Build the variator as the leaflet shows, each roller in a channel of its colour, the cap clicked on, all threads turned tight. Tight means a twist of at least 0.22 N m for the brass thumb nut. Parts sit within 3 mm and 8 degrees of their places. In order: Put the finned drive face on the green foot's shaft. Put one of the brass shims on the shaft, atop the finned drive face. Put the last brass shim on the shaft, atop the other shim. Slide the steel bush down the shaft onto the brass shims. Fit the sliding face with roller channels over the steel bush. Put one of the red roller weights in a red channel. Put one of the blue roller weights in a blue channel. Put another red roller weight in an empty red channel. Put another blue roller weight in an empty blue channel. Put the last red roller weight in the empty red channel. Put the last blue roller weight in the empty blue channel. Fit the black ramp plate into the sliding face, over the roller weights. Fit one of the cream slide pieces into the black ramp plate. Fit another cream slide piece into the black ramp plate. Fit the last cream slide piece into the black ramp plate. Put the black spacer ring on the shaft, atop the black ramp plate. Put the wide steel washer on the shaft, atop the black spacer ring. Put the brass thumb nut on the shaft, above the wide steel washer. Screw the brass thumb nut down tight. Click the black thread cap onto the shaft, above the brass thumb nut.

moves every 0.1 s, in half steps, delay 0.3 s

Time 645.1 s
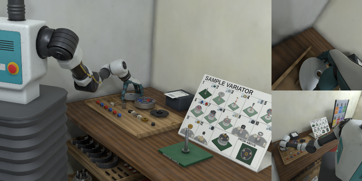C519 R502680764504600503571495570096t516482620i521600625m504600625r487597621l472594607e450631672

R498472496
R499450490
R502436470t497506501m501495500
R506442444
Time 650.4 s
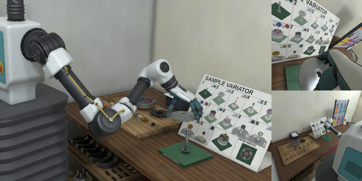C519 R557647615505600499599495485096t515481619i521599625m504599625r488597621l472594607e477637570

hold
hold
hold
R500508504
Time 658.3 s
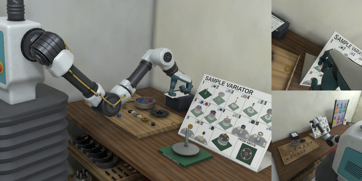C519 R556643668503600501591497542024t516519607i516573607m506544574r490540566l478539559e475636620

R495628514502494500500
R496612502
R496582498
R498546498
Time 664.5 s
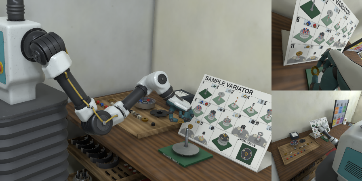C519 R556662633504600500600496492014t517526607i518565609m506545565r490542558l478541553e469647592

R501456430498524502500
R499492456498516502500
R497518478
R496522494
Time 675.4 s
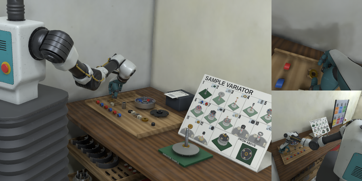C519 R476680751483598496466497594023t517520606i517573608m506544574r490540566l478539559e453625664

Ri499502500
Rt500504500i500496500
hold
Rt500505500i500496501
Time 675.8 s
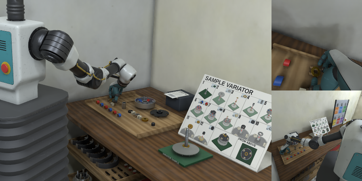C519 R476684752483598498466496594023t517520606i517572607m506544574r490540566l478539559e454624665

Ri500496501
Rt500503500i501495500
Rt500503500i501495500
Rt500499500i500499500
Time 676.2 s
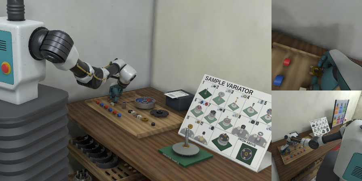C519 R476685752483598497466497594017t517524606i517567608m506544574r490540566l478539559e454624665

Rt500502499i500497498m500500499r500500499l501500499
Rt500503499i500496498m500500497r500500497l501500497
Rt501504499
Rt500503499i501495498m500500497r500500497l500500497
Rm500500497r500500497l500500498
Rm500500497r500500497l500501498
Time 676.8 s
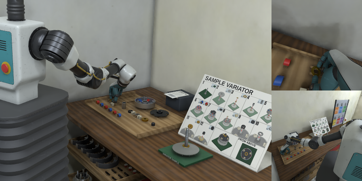C519 R476685752483598497466497594014t517525606i517565608m506544573r490540565l479539558e454624665

hold
R498490496m500500497r500501498l500501498
R503474490500504500500
R514460477500514500500
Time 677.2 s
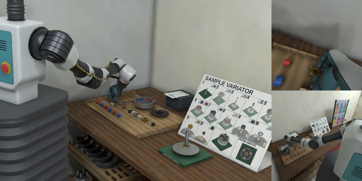C519 R476685752483598497466497594013t518527606i518565607m506544569r491540561l479540555e454624665

R529456458500528500500i501495499m500501498r499501499l500501499
R540460437500538500500m500501499
R551466423500546500500t500502499
R558468418500552500500r500501500
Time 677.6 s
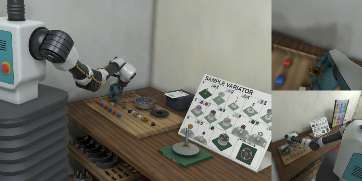C519 R477681750483598497470497595012t517527606i518565608m506544566r491541559l479540553e453628662

R558472416500554500500i500495497
R558472414498554500500r500501499
R558474414498552500500
R558472416500552500500
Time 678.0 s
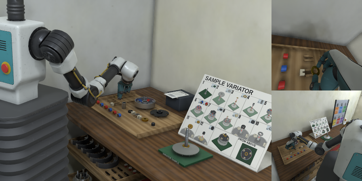C519 R487674736483598503499497600012t518527606i518565609m506545565r490542558l478541552e450641649

R558474416500552500500
R558474416500554500500
R558474416498554500500
R556472416498554500500
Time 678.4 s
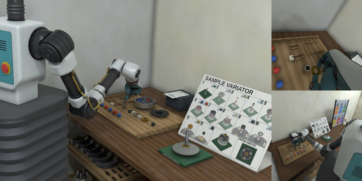C519 R499669720485598509535497594012t518528606i517565608m506545565r490542557l478541552e451649636

R556472416498552500500
R556472416500552500500
R558474416500554500500
R558474416500554500500i501495498
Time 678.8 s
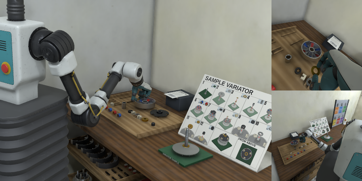C519 R513664701490598514570497572012t518528606i517565608m506545565r490542557l478541552e456653621

R558472418498554500500
R558472418498554500500
R558472418500554500500
R556474417500552500500
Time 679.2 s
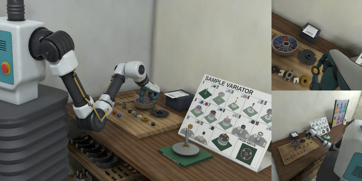C519 R524660687494598517589497546012t518528606i517565608m506545565r490542557l478541552e462653612

R556474417498552500500
R556472417498554500500t500501499
R556474417498554500500r500500501l501499501
R556474417500554500500m500500501
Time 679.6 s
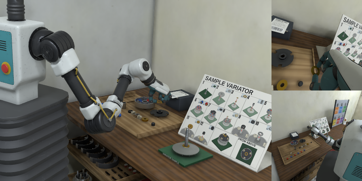C519 R536655671500598518599498511012t518528606i518565608m506545565r490542557l478541552e472649601

R557472420500554500500t499500499i500496498
R553472425500548498500m500499502r500499501l500500501
R542478441498540498500i501496498r500499502
R527484460498528500500t500501500l500500501
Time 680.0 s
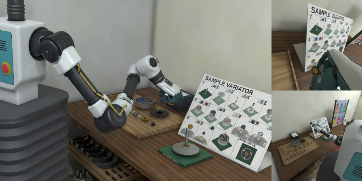C519 R548651654507598517597498475012t518527606i518565608m506545565r490542558l479541553e482641591

R511490481
hold
hold
hold
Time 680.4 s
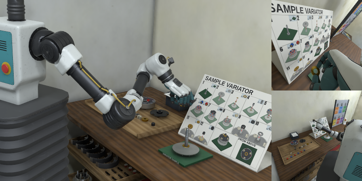C519 R557647642511598514586497449012t517526606i518564608m506544567r490541560l478541554e490634586

hold
hold
R498498504
hold
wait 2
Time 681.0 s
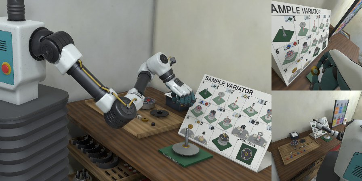C519 R558647641511598514585497448012t517526607i518564608m506544567r490541560l478541554e490633586

B500500497
B500500484
B500500466
B500500452
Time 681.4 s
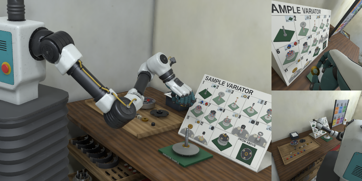C519 R558647641511598513585497448012t517526607i518564608m506544567r490541560l478541554e490633586

B500500446
B500500450
B500500463
B500500482
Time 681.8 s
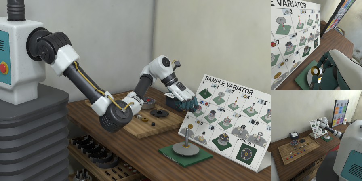C519 R559647620513598512578497437012t517526607i518564608m506544567r490541560l478541554e485633574

hold
hold
R500518504 B500500500
R500536502
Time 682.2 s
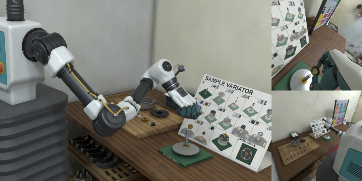C519 R558647608514598511573497432012t517526607i518564608m506544567r490541560l478541554e481633567

R498534502
hold
hold
hold
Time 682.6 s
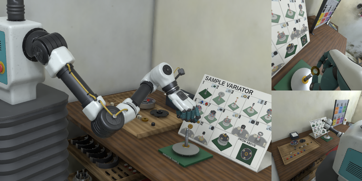C519 R559652608514598511573497432012t517526607i518564608m506544567r490541560l478541554e480635568

hold
hold
R500494500t500502498i500497499m500500501l500500501
hold
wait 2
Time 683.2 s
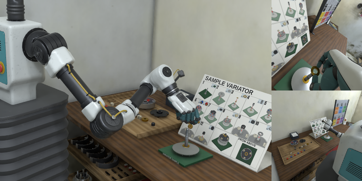C519 R559652608514598511573497432012t517526607i518564608m506544567r490541560l478541554e479636568

R496516500
R496532500
R496538500
R496528500
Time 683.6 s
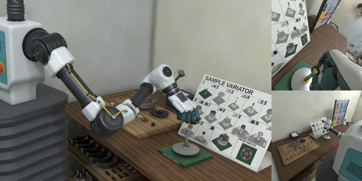C519 R559653608514598511573497432012t518527606i517565608m506544568r490541560l478541555e479636568

R496526500
R498526502
R498528502502500498500
R498530500506500494500
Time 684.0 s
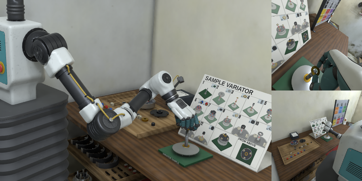C519 R558660608514598511573497432012t518527606i517565608m506544568r490541560l478541555e476638568

R496534498513500487500
R496538498517500481500
R496538500517500483500
R498538500515500489500
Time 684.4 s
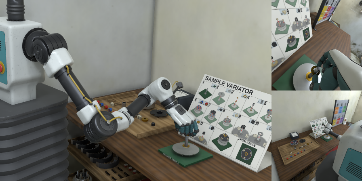C519 R559666608516598514573498432012t518527606i517565608m506544568r490541560l478541555e474640567

R498536500509500493500
R498532500504500494500
R498520502502500496500
R498506500502500498500
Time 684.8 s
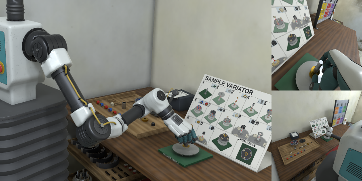C519 R558674608525594524573498432012t518527606i517565608m506544568r490541560l478541555e468641561

hold
hold
Rt499501500i500497499
Rt500501500i500499500
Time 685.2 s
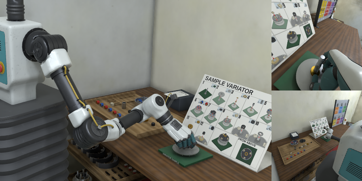C519 R558677608527593526573498432012t518527606i517565608m506544568r490541560l478541555e466642560

Rt500499500i500501500
Rt500496501i500504500
R500496502t499494501i499506500
Rt499494499i499508499m500500503r500500502l500500502
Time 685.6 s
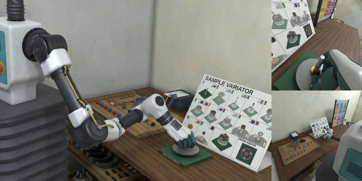C519 R558677608527593526573498432012t518527607i517565609m506544568r490541560l478541555e466642560

Rt499497499m500500504l501499503
Rm500500505r500500502
Rr500500502l501499502
Rm500500502r500500502
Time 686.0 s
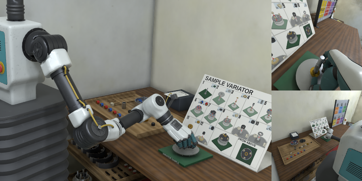C519 R559677608527593526573498432023t517520606i516573608m506544570r490541562l478540557e466642560

Rr500500502l500500502
Rl500500501
Ri500499500r500499501
Rr500499501
R498492502
R498466502
R498434500
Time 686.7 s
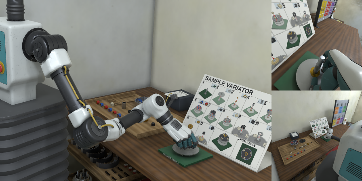C519 R559677608527593526573498432023t517520606i516573608m506544574r490540566l479539560e466642560

R500396500
R498372500
R498378502
R498404502
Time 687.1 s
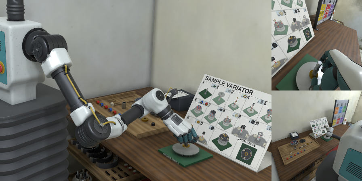C519 R559669608527593526573498432023t517520606i516573608m506544574r490540566l479539560e468639558

R498446504
R498476504
hold
hold
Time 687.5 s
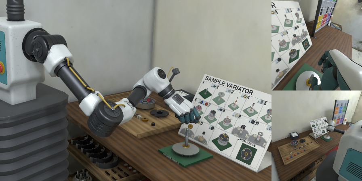C519 R558647608528593526573497432023t517520606i516573608m506544574r490540566l479539560e480622549

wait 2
Rt500500501i500501502
Rt501495508i499508510
Rt502485516i498520516
Rt500474515i499525513
Rt498475508i500519506
hold
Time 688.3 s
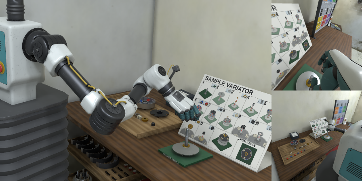C519 R558647608527593526573498432029t517517612i516579615m506544574r490540566l479539560e480621549

Rt498494499i500505499
Rt499497499i500503499
hold
hold
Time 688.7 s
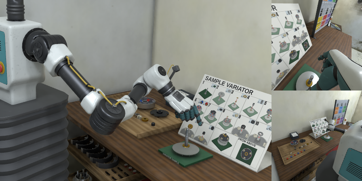C519 R558647608527593526573498432068t516490624i515603625m506544574r490540566l479539560e480621549

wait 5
R491498519500490500500t500504501i500496501
R479500541498478502500t500517502i500482502
R465502568498462502500t500516501
R456504585498452502500t500512500i500487500
R452506595498446502500t500509500i500489500
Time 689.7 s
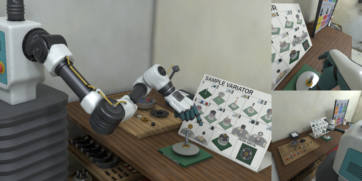C519 R558647609527593526574498433070t515489623i515604624m506544574r490540566l479539560e480622549

R451508597496444502500t500513500i500488500
R451506597496444502500t500513500i500488500
R449506599496444502500t500510500i500495500
R449506599496444500500t500503500i500498500
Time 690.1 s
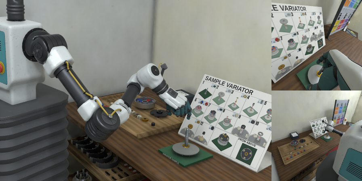C519 R549649626515594532593498462040t515508625i515582626m506544574r490540566l479539560e474637561

R449508599496442500500t500504499i501491499r500500499l500500499
R449506599496442500500t500502500i500497500r500500501l501500500
R449506597496444500500t500508499i500492499r500500499
R449506599498444500500t501517496i502485496m500500497r500500497l500500498
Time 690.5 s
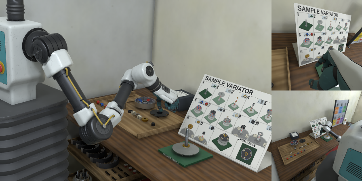C519 R540650643503595532600498495025t515519625i515575626m506544574r490540566l479539560e468646574

R447506599498444500500t500499500i500502500m500500501r500500501l499500500
R447506599496444500500t499494501m500500501r500500501l500500501
R447506597496444498500t499491502r500500502
R449506597496444498500
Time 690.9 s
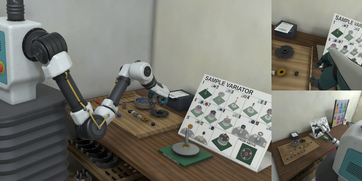C519 R528653664490596528593499538005t516531622i517560623m506543572r490540564l479539558e461652598

R447506597498444498500
R447506599498444498500
R445506599498444496500
R447504599498444496500
